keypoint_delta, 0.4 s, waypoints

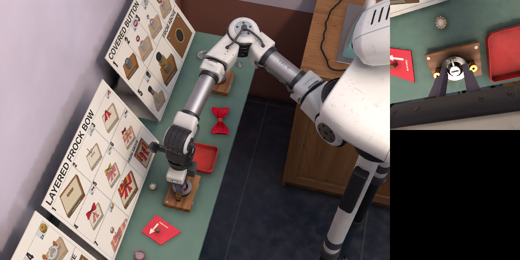R -68 1497 889, 1 100 0, 27 -1 96, 31. Base. Camera 1550, -2 81 59, 100 2 0

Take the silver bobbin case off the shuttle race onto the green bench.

R500500500508499529491500470 B499500500
